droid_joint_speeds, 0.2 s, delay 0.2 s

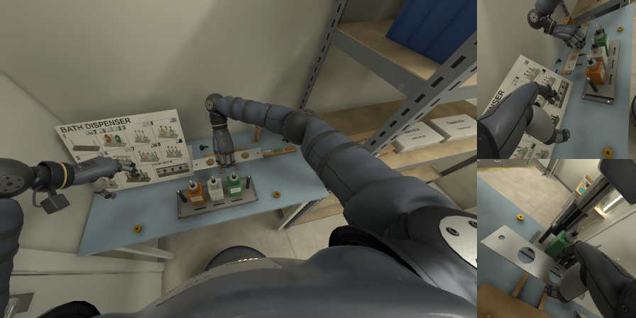R joints 73 8 -86 53 102 -108 -133, 509 -69 112, -1 -1 -100, -100 -1 1, 48, tips 15 15 124, 21 78 126, 4 78 126, -12 78 122, -28 73 109. L joints 5 48 7 129 71 -88 -13, 411 275 216, 0 0 -100, -71 71 0, 62, tips 15 -8 125, 24 -85 125, 6 -85 125, -10 -40 66, -21 -39 60. Torso joints 818. Base. Camera 121 -17 659, 56 -13 -82, -23 -97 0

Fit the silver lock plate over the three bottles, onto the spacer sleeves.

[0.37, 0.14, -0.18, 0.61, 0.48, 0.10, 0.45, 0.66, 0.000, 0.000, 0.000, 0.000, 0.000, 0.000, 0.000, 0.000, 0.000, 0.000, 0.000, 0.000, 0.000, 0.000, 0.000, -0.01, 0.00, 0.00, 0.01, -0.01, 0.01, 0.00, 0.36, 0.000, 0.000, 0.000, 0.000, 0.000, 0.000, 0.000, 0.000, 0.000, 0.000, 0.000, 0.000, 0.000, 0.000, 0.000, 0.004, 0.000, 0.000, 0.00]
